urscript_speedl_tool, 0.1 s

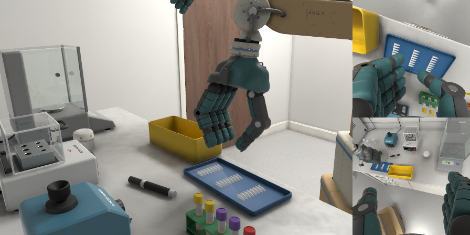R 74 -100 1217, -37 73 -57, -72 16 67, 156, tips 0 -96 181, 43 93 184, 14 93 184, -14 93 184, -43 93 184. L 113 249 672, -16 99 -4, 78 10 -62, 28, tips 0 28 180, 43 -25 183, 14 -25 183, -14 -25 183, -43 -25 183. Camera 366, -1 28 96, 100 5 0

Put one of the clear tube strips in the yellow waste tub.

speedl(in_tool([0.000, 0.000, 0.000, 0.00, 0.00, 0.00]), a=5) # right
rq_move(0) # right
set_thumb([0.000, 0.000, 0.000]) # right
set_index([0.000, 0.000, 0.000]) # right
set_middle([0.000, 0.000, 0.000]) # right
set_ring([0.000, 0.000, 0.000]) # right
set_little([0.000, 0.000, 0.000]) # right
speedl(in_tool([-0.010, -0.006, 0.073, -0.21, 0.28, 0.66]), a=5) # left
rq_move(207) # left
set_thumb([0.000, 0.000, 0.000]) # left
set_index([0.000, 0.000, 0.000]) # left
set_middle([0.000, 0.000, 0.000]) # left
set_ring([0.000, 0.000, 0.000]) # left
set_little([0.000, 0.000, 0.000]) # left
